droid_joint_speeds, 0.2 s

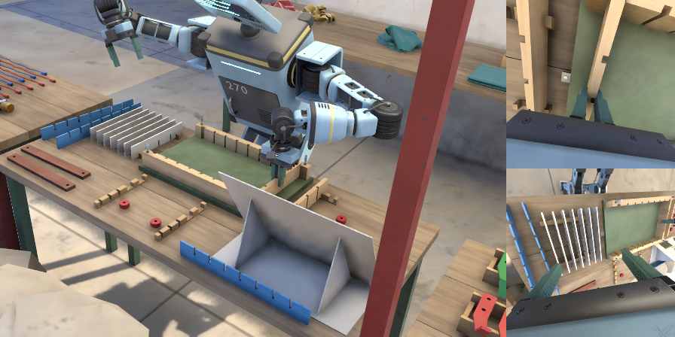R joints 123 81 -62 115 -54 101 -141, 371 -347 269, 0 44 -90, -10 90 43, 110. L joints 109 72 -85 128 86 -89 -125, 394 325 44, 0 0 -100, -1 -100 0, 13. Torso joints 390. Base. Camera 1662 1074 960, -72 -48 -51, -58 81 5

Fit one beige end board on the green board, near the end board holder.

[0.00, 0.00, 0.00, 0.00, 0.00, 0.00, 0.00, 0.00, -0.05, 0.00, -0.03, -0.01, -0.06, 0.05, 0.00, 1.00, 0.000, 0.000, 0.000, 0.00]
